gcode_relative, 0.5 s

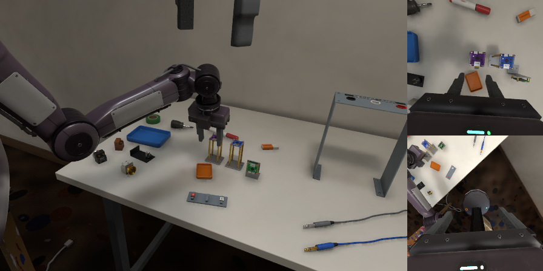R 376 -12 1281, 0 0 -100, 0 -100 0, 110. L 601 306 904, 19 14 -97, 57 -82 -1, 50. Camera 195 -296 1323, 47 74 -49, 86 -52 4

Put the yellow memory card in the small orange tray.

T1 G91 G1 X-0.4 Y0.2 Z0.1
T2 G91 G1 X2.5 Y-0.4 Z-3.7
